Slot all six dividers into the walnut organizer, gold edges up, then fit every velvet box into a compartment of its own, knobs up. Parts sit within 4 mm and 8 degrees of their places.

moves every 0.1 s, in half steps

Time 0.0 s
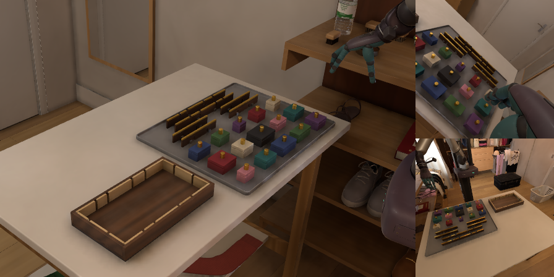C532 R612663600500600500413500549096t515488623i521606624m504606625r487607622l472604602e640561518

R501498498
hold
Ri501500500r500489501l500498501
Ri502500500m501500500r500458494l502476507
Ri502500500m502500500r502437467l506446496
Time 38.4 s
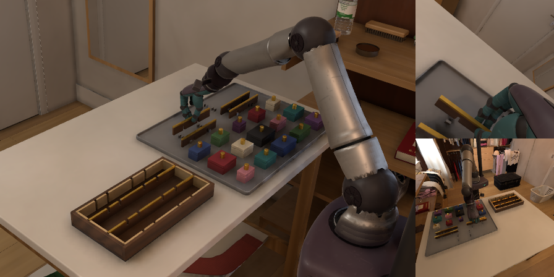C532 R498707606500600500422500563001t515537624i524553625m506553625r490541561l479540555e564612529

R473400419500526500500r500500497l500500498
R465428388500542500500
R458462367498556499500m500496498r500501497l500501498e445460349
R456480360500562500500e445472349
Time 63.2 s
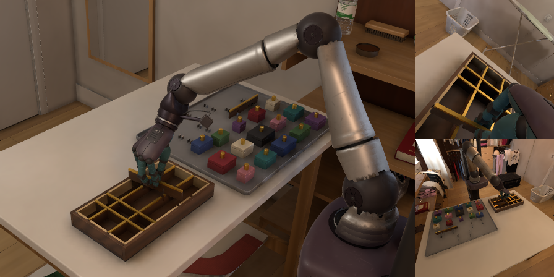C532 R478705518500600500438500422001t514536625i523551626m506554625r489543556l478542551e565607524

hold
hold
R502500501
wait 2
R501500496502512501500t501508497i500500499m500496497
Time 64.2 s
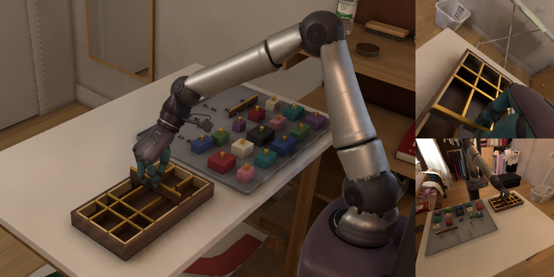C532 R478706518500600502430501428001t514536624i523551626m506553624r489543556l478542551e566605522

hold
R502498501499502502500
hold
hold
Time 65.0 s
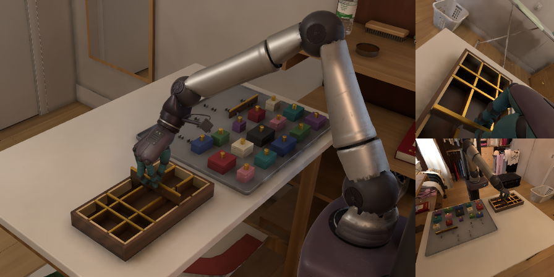C532 R478706518502600500429501430001t514536624i523551626m506553624r489543556l478542551e566606522

R500506500
R502510501
R502512501
R503510499
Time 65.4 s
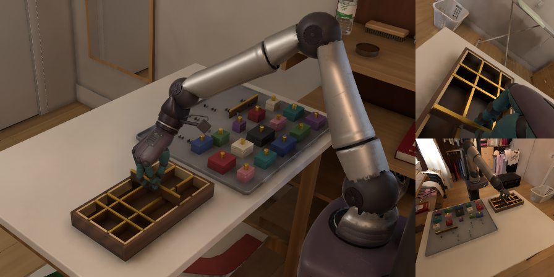C532 R478708518503600500429502430001t514536624i523551626m506553624r489543556l478542551e565607522

R503506499
hold
hold
R502504501498500499500
R502510501
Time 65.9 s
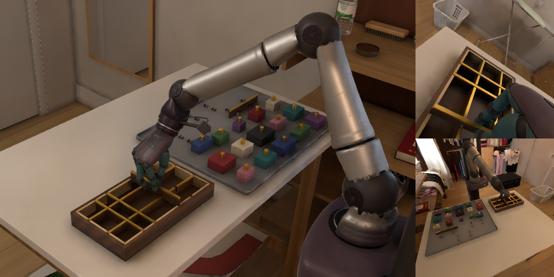C532 R478709518503600499429502430001t514536624i523551626m506553624r489543556l478542551e564607523

R502518501
R503524499
R503528499
R503528499
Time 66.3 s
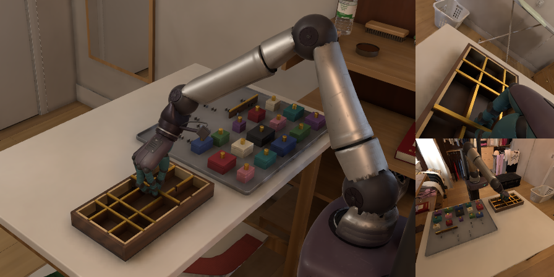C532 R478713518503600499429502430001t514536624i523551626m506553624r489543556l478542551e563609524

R503522499
hold
hold
Rt502508498i500499499m500497499
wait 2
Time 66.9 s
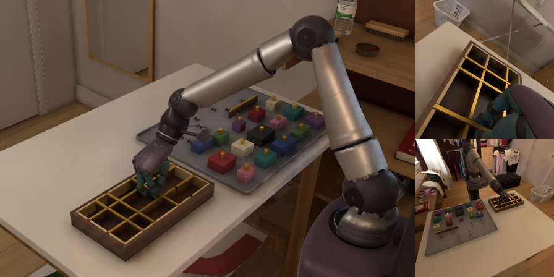C532 R478715517503600499429502430001t514536624i523551626m506553624r489543556l478542551e562610525

R502500501t501504499i501500500m500499499
R502492501t500501500i500501500m499500500
R503464503t500498500i500503501m500502500
R506430513499502502500t500496500i500505501m500504500
R522414546499510502500t500491499i499515500m500510500r500499502l500499501
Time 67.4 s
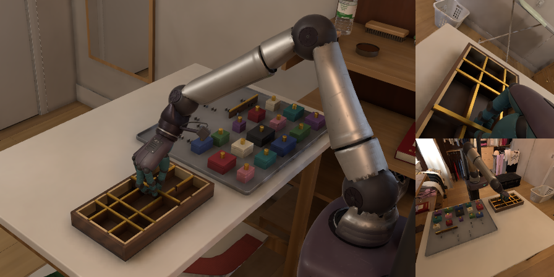C532 R478711518503600499429502430005t514534624i523552626m506555624r489543556l478542551e564608524

R543418583500522500500t501493500i499515500m500508501r501497503l501498505
R562444619500534500500t501498500i500512499m500506501r500498506l500499503
R571468637501542498500i501503499r500499504l501498505
R574488645500546500500r500500503l500500503
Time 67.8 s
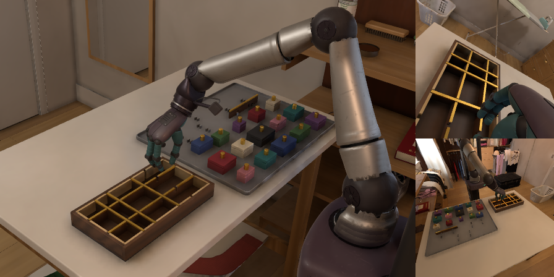C532 R485700534503600499419501442022t515528624i523566626m506564625r490540561l478540555e573603522

R576496647500548500500r500500502l500500502
R576498647502550501500r500500502l500500502
R576498647503550499500r500500502
R576500647503550499500r500500502
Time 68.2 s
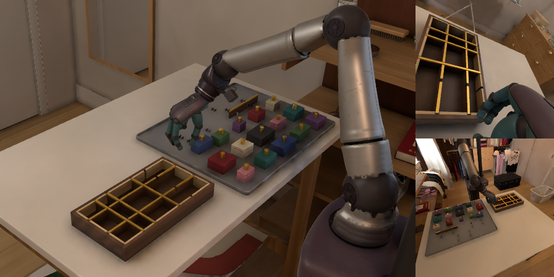C532 R497700557502600498406501465021t515529624i523565626m506564625r490540564l478540558e580602524

R575500649502550501500r500500502l501500501
R575500649502550501500
R577498650502550501500l501499501
R578500648502550501500
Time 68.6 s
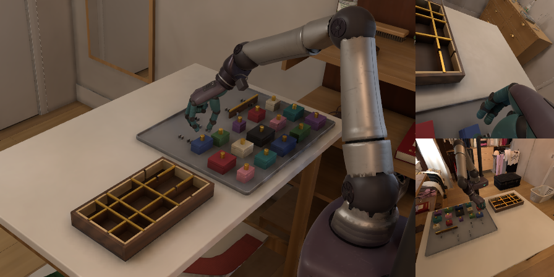C532 R509700581502600498400502493021t515529624i523565626m506564625r490540566l479539559e584604529

R576498647502550501500
R576500647502550501500e501526534
R576498647502550501500e498530537
R574498647502550501500
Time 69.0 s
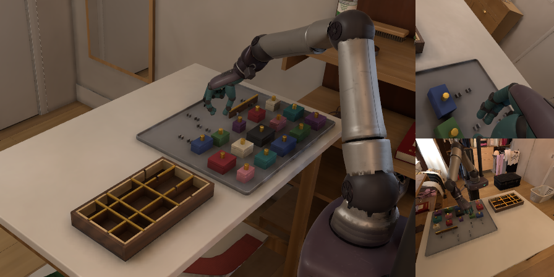C532 R521700605501600498402501520021t515529624i523565626m506564625r490540566l479539560e585609534

R574498647502550501500
R576498647504550501500
R576502645504550499500
R573516642504546499500
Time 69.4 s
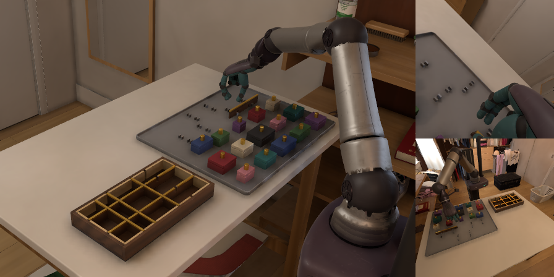C532 R532700629500600498411501546021t515529624i523565626m506564625r490540566l479539560e585616542

R568532632502538501500
R552554601502526501500
R536564566
R517552531
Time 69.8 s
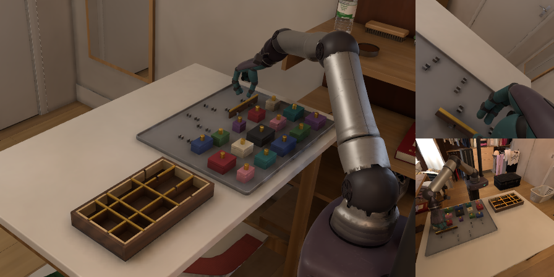C532 R542707647500600499420500561021t515529624i523565626m506564625r490540566l479539560e585628551

hold
hold
hold
hold
hold
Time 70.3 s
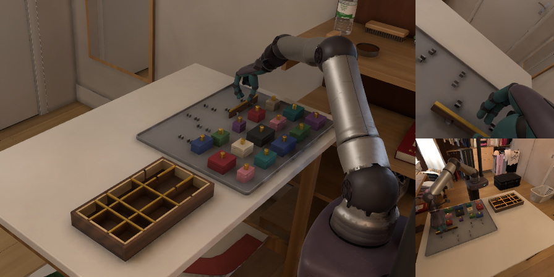C532 R542711649500600500421500561021t515529624i523565626m506564625r490540566l479539560e585631553

hold
R499498496
hold
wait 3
R501510496500502500500t500505500i500494500m500496501
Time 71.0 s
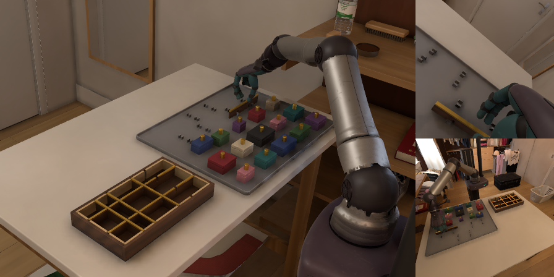C532 R542711649500600500421500561020t515529624i523565626m506564625r490540566l479539560e585631553

R501522496
R501532496i500494500m500495500
R501530498503502499500t500504500i500494500m500494500
R501522498t500504500i500494500m500494500
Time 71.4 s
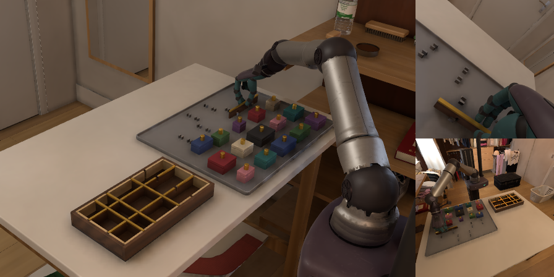C532 R542715648500600500422500562007t515535624i524557626m506557626r490540566l479539560e585632554

Rt500504500i500494500m500494500
R501502498500500500500t500504500i500495499m500494499
Rt500502499i500498499m500499499
Rt501507497i499497498m500498498r500501498l500501498
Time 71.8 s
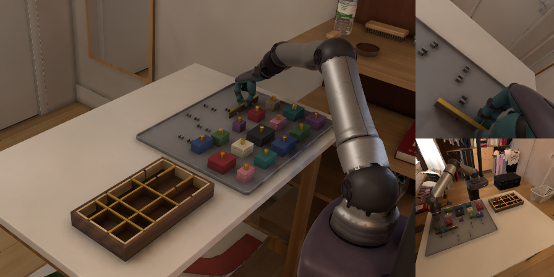C532 R542716649500600500422500562003t515536625i524553626m506554626r490540566l479539560e585632554

Rt501510496i499496498m500497498r500500497l501500497
R501498496t501509497r500500497l501500497
R501492496r500500497l501500497
R501466496m499496498r500500497
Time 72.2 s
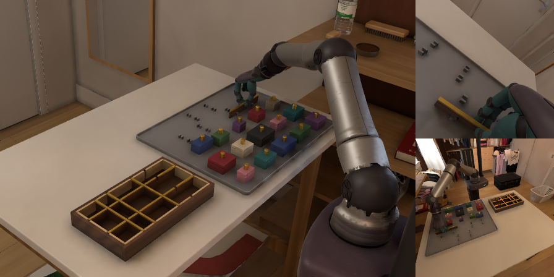C532 R542716648500600500422500562001t515538624i524554625m507554625r490540562l479539556e585632554

R500432494r500500497l500500498
R490396475500504500500r500500497l500500498
R476380447500510500500
R456400408500526500500r500501498l500501498
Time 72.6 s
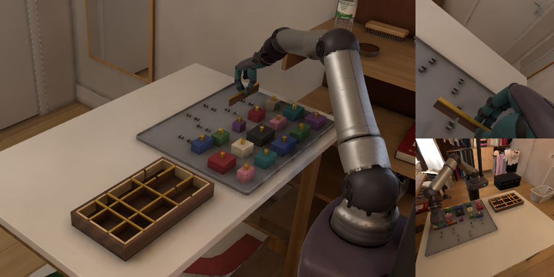C532 R540701644500600500424500565001t515538624i524554625m506554625r490540559l479540553e584625549

R442432376500540500500
R433466354500552500500
R430484344500560500500i499495498r500501499l500501499
R432494343500562500500
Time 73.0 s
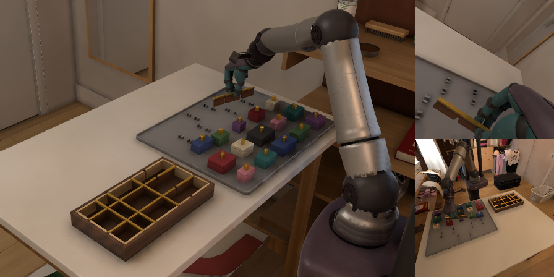C532 R529696622500600500445500583001t515538624i524553625m506554625r490541557l479541552e575607529

R431496345500562500500e409448347
R433496347500562500500r499501499l500501499e418464353
R432496349500562500500e427478358
R431496347501562498500e437488364
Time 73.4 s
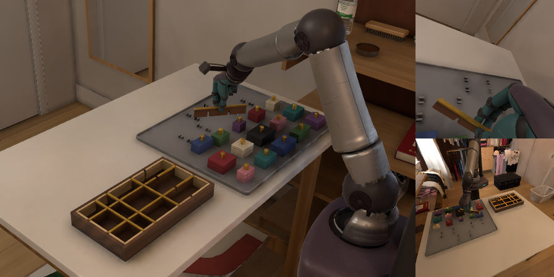C532 R518695598499600499475500597001t515538624i524553625m506554625r490542556l478542551e562599505

R429498346501564498500e442498369
R427496345501564498500
R427496345503566499500
R428496343501566498500
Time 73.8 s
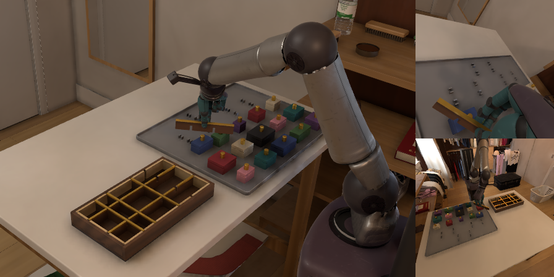C532 R507695573499600500510501599001t515538624i524553625m506554625r490542556l478542551e553599485

R428498343501566498500
R426498343501566498500
R426500343501564498500
R426510343499558497500
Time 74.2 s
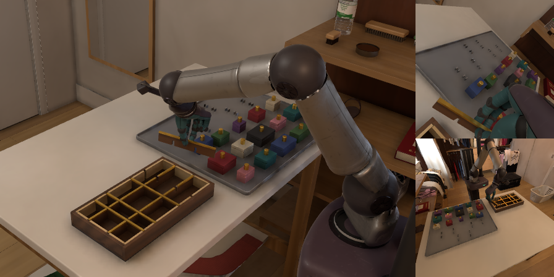C532 R495695548499600501545500590001t515538624i524553625m506554625r490542556l478542551e546605469

R430524348499552497500
R444544376499538497500
R461560412
R479554450
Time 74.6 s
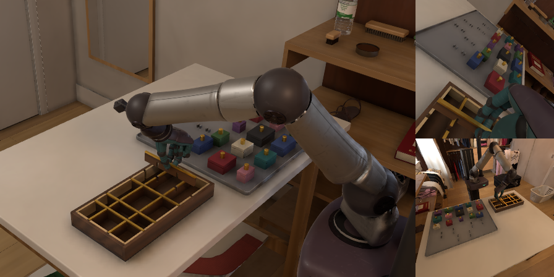C532 R486702529500600501562499579001t515538624i524553625m506554625r490542556l478542551e539612460

hold
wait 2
R502500501
hold
hold
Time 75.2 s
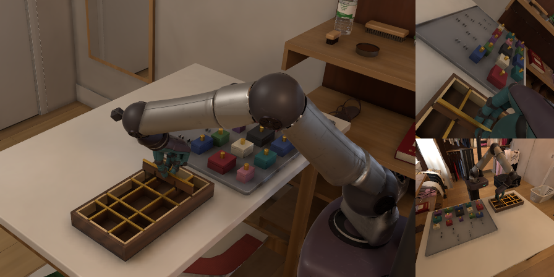C532 R485705528500600500562500579001t515538624i524553625m506554625r490542556l478542551e537615459

hold
R503500503
hold
R505500504
hold
R504498501
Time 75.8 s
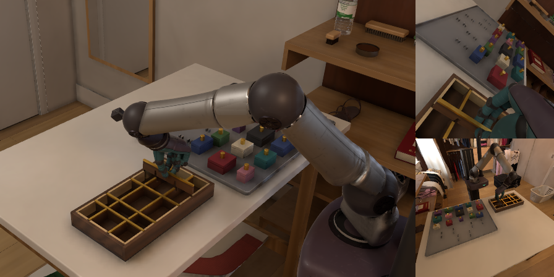C532 R486705528500600500562500579001t515538624i524553625m506554625r490542556l478542551e537615460

hold
Rt502508498r500501499
R502498501500502500500
R501500503501506496500
R501504503500508494500
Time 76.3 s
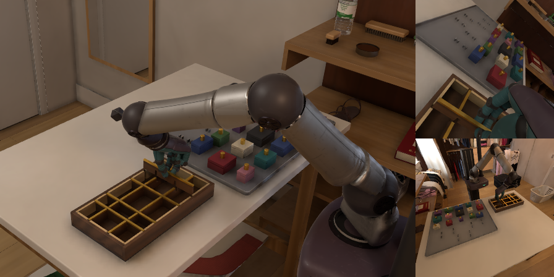C532 R486705528501600501563499578001t515538624i524553625m506554625r490543556l478542551e536615460

R499508502500508494500
R501510503
R502512501
R502512501500500500500
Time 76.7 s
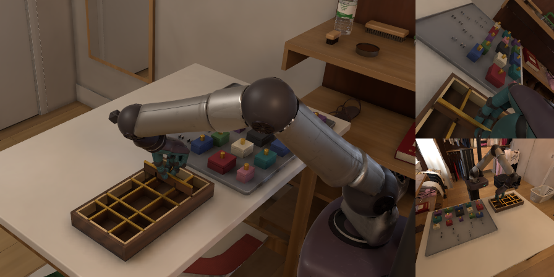C532 R485707528504600500565497576001t515538624i524553625m506554625r490543556l478542551e534617460

hold
hold
hold
hold
R504504501499500502500
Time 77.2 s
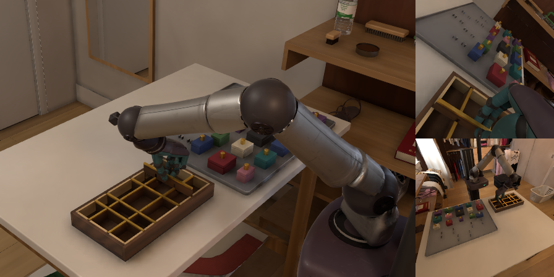C532 R485708528504600501565497576001t515538624i524553625m506554625r490543556l478542551e533618460

R504510501498500506500
R504518501
R504524501
R504528501
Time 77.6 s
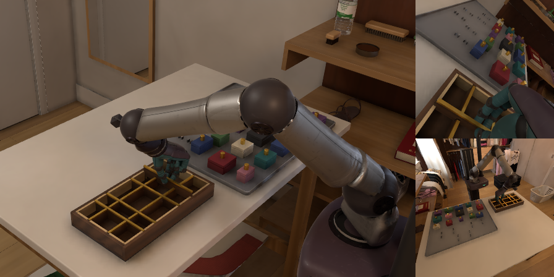C532 R485711528501600500565499576001t515538624i524553625m506554625r490543556l478542551e533618460

R504528501
R504520501
R502510501
hold
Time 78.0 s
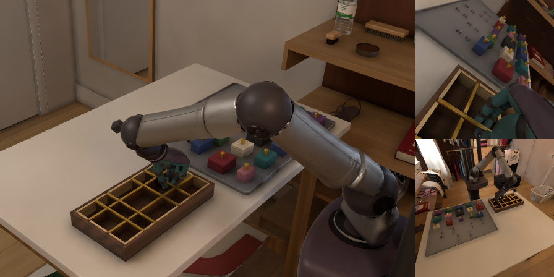C532 R486714528501600500565499576001t515538624i524553625m506554625r490543556l478542551e532619460

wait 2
Rt501504499i499497499m500498499
R502492501t500499500i500500501m500499500
R504466501500498500500t500498500i500502500m500502500
R510436508500496500500t500496500i500504500m500504500
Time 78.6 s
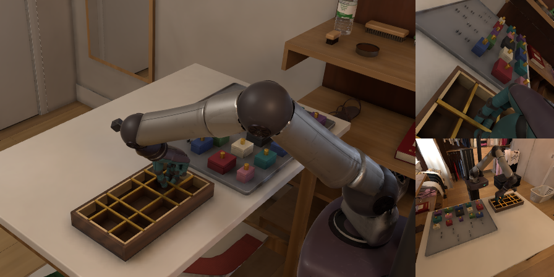C532 R486712528501600500565499576004t515535624i524554626m506555625r490543556l478542551e532619460

R532418528500486500500t500490500i500510499m500512500r500499502l500499501
R561420555500476500500i500512500m500512500r500498506l501497503
R589442580499468502500t500494500m500508500r500499504l500499504
R604466596499464502500l500499503
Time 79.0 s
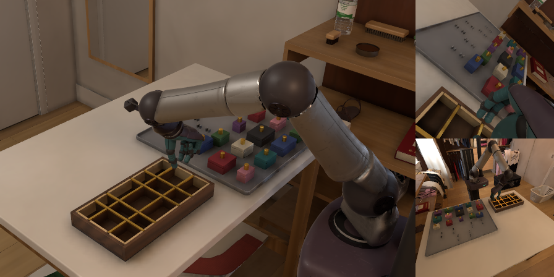C532 R495700537501600500555500584025t515527624i524566625m506567625r490541560l478540554e541610462

R610486602499462502500r500499505l501499505
R614496605502462501500r500499505
R612506603502462501500r500499505l501500504
R610516598502466501500r500500502
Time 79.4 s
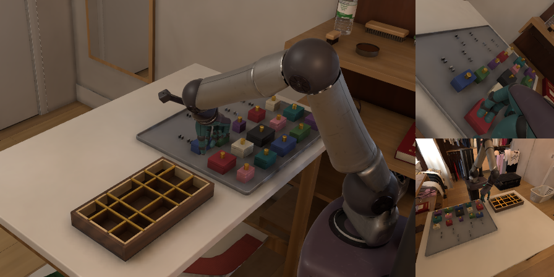C532 R512700554500600500536500593026t515526624i524567625m506567625r490540566l479539559e551601469

R587532577500474500500i499500500l500500501
R563542556500484500500
R536536532
R518522515
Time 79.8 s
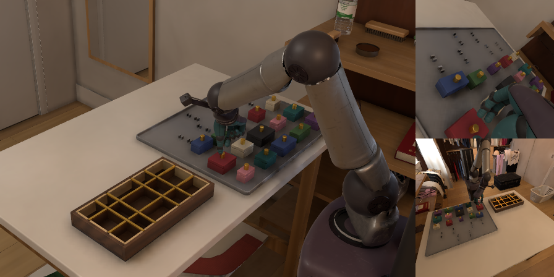C532 R522706563501600499527500596026t515526624i523567625m506567625r490540566l479539560e552600475

hold
hold
hold
hold
R502514501501500503500t500505500i500495500m500495500
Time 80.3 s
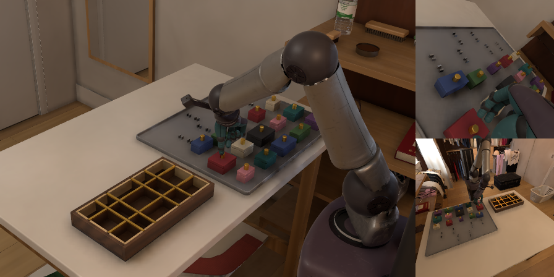C532 R522707563501600500527500596026t515526624i523567625m506567625r490540566l479539560e552600475

R500528500
R502534501i500495500m500495500
R500528500t500504500i500495500m500495500
R502516501t500504500i500495500m500495500
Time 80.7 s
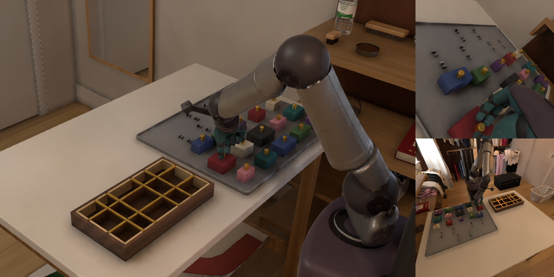C532 R522711563500600500527500596013t515532624i523560626m506560626r490540566l479539560e549602475

Rt500504500i500494500m500495500
Rt500504500i500494500m500494500
Rt500499500i500494500m500499500
Rt500504499i500498499m500498499l500500499
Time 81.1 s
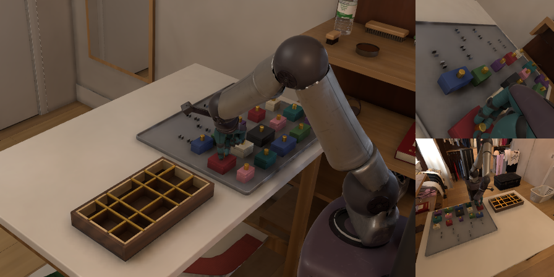C532 R522712563500600500527500596008t515533625i524555626m506557626r490540566l479539560e548603475

Rt500507498i499498498m500498498r500500497l500500497
R503500499t500506498i499500498l501500497
R503496499t501506499i499497499m500497499r500500497
R504474501r500501498l500501498
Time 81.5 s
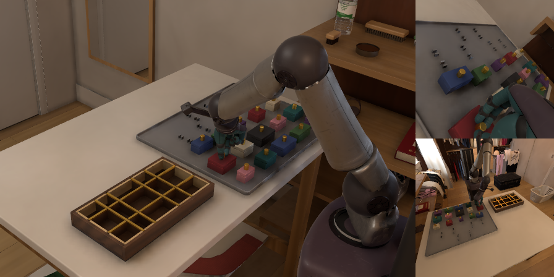C532 R522712563500600500527500596007t515535624i524556626m507557626r490540563l479539557e548603475

R501446498r500501498
R487416489r500501498
R469400472
R441410450
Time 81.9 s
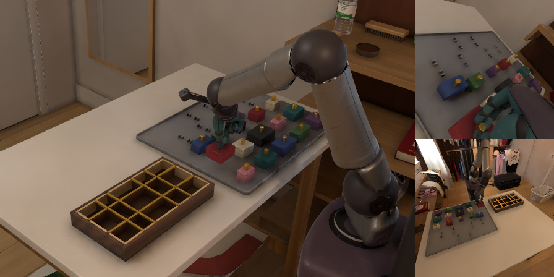C532 R519699561499600500527500596007t515534625i524556626m507557626r490541561l478540555e555598473

R419434429t500506498m499496499l501500499
R401464414t500507498r500500499
R393484407m500496498e478518467
R391504407r500501499e463526468
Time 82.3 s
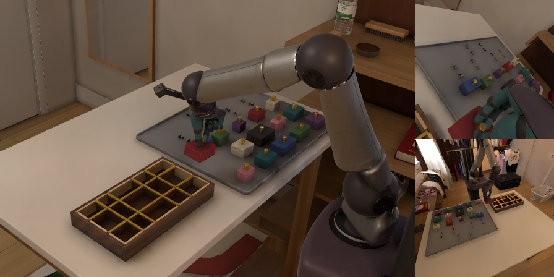C532 R503693547500600500527500596006t515535625i524556626m506556626r490541560l479540554e557598468

R398518411l500501499
R421534430
R447542452
R474534476
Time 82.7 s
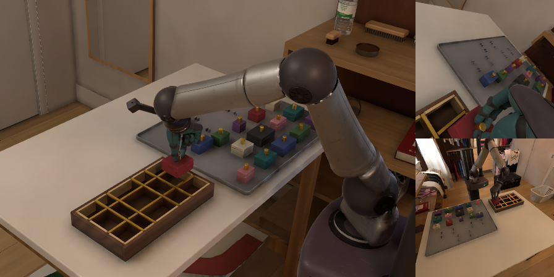C532 R491698536500600500527500596007t515535625i524556626m507557626r490542559l479541554e549603463

R489520490
hold
hold
hold
R504502501498496499500
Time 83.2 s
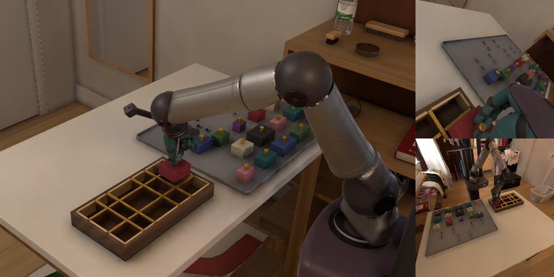C532 R489700536500600500527500596007t515535625i524556626m507557626r490542559l479541554e548605463

R504506501499494497500
R504514501
R504522501
R504520501
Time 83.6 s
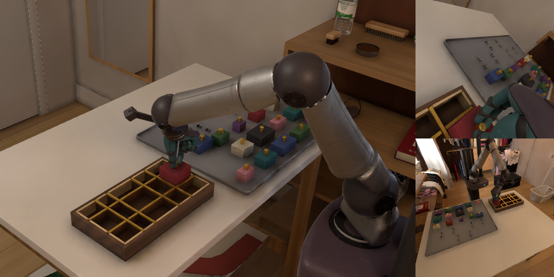C532 R490703536501600500524500597007t515535625i524556626m507557626r490542559l479541554e547605463

hold
hold
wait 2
R502510501497500501500
R502520501497498503500
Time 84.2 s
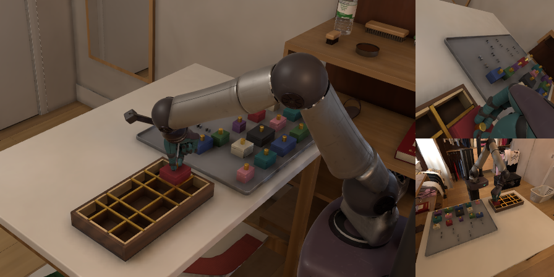C532 R490704536501600500524500597007t515535625i524556626m507557626r490542559l479541554e546606463

R502530501
R503532499
R503524499
hold
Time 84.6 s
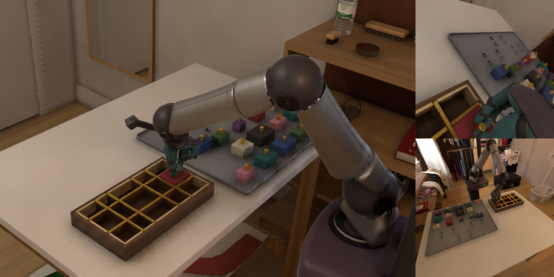C532 R490709536500600498524502597007t515535625i524556626m507557626r490542559l479541554e544607463

hold
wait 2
Rt500504499i500498499m500498499
R504492501t499500500i500499500m500499500
R504468506t500498500i500502500m500502500
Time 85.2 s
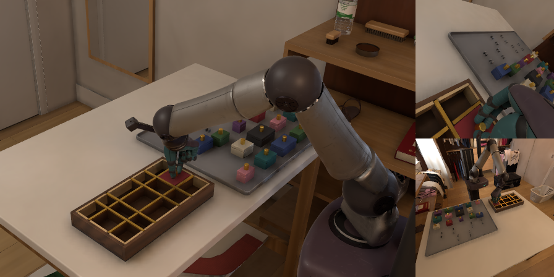C532 R490710536500600498524502597007t515534625i524556626m507557626r490542559l479541554e544607463

R509442518500502500500t500496500i500504500m500504500
R520438552t500490499i501512499m500511499r500499502l500499501
R536450591500504500500t500493500i500511500r500498503l500498503
R546472622502506501500t500496500i500507500m500506500r500498503
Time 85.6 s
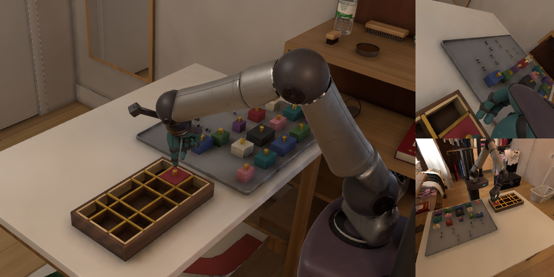C532 R492701542500600498525502597025t515526624i524566625m507566625r490541561l478540555e547604466

R552484637502506501500r500499503l501499503
R554494642503506499500t500501500l500500502
R556498643503506499500i500499500r500500502l500500502
R555508640r500500502l500500502
